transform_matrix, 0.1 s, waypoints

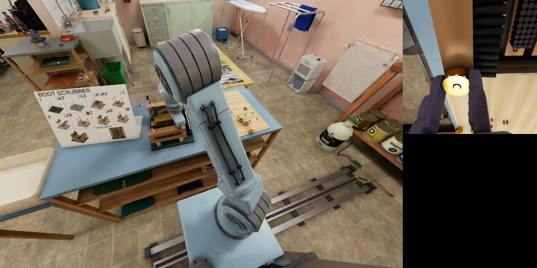R 507 118 145, 0 0 -100, 99 12 0, 27. Base. Head -19 52. Camera 11 160 665, 59 -20 -78, -32 -95 0
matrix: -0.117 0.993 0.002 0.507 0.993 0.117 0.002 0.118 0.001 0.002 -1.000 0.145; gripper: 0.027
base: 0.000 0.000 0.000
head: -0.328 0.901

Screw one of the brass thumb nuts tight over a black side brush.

matrix: 0.538 0.843 0.002 0.506 0.843 -0.538 0.000 0.109 0.002 0.002 -1.000 0.145; gripper: 0.000
base: 0.000 0.001 0.000
head: -0.339 0.896
